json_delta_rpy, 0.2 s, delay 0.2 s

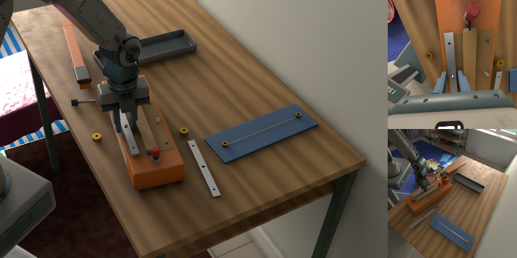R 390 -171 73, 0 0 -100, 77 -64 0, 26. Base. Camera -327 -757 909, 64 36 -68, 52 -86 4

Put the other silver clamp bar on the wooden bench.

{"arm": {"position": {"x": 0.4, "y": -0.1, "z": -0.1}, "grip": 0.00}}
